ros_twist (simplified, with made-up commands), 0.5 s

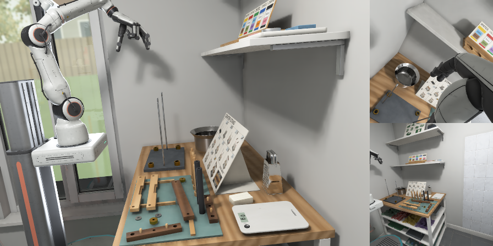R 384 221 653, 0 0 -100, 100 1 0, 136, tips 21 -16 175, 34 148 177, 9 149 178, -14 57 94, -30 55 85. Base. Camera 591 -1390 554, 3 98 -21, 100 -5 -8

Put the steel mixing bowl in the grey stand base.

twist: {linear: {x: 0.011, y: -0.002, z: -0.050}, angular: {x: 0.21, y: 0.27, z: -0.33}}
gripper: {position: 0.125}
thumb: {thumb_x: 0.001, thumb_y: 0.018, thumb_z: 0.003}
index: {index_x: 0.000, index_y: -0.018, index_z: 0.002}
middle: {middle_x: 0.001, middle_y: -0.018, middle_z: 0.000}
ring: {ring_x: 0.000, ring_y: 0.000, ring_z: 0.000}
little: {little_x: 0.000, little_y: 0.000, little_z: 0.000}
cmd_vel: {linear: {x: 0.000, y: -0.001}, angular: {z: 0.000}}
